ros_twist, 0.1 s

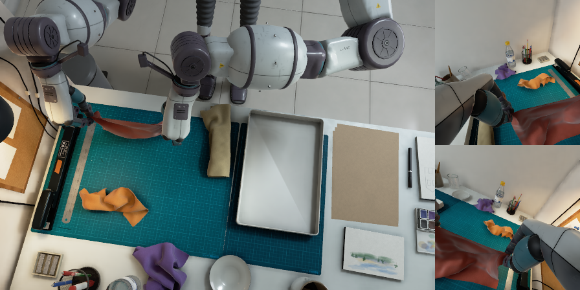R 641 -314 208, -14 18 -97, 99 -5 -15, 0, tips 19 51 153, 25 68 155, 9 56 78. L 647 -88 207, -10 -27 -96, -97 -17 15, 0, tips 19 -49 154, 30 -61 154, 6 -60 153. Base. Camera 924 78 1038, -29 -3 -96, -14 99 1

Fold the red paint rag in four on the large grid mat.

right_twist: {linear: {x: 0.080, y: -0.009, z: -0.053}, angular: {x: 0.00, y: 0.10, z: 0.01}}
right_gripper: {position: 0.000}
right_thumb: {thumb_x: 0.000, thumb_y: 0.000, thumb_z: 0.000}
right_index: {index_x: 0.000, index_y: 0.000, index_z: 0.000}
right_middle: {middle_x: 0.000, middle_y: 0.000, middle_z: 0.000}
left_twist: {linear: {x: 0.078, y: 0.001, z: -0.053}, angular: {x: -0.08, y: 0.08, z: -0.04}}
left_gripper: {position: 0.000}
left_thumb: {thumb_x: 0.000, thumb_y: 0.000, thumb_z: 0.000}
left_index: {index_x: 0.000, index_y: 0.000, index_z: 0.000}
left_middle: {middle_x: 0.000, middle_y: 0.000, middle_z: 0.000}
cmd_vel: {linear: {x: 0.000, y: 0.000}, angular: {z: 0.00}}
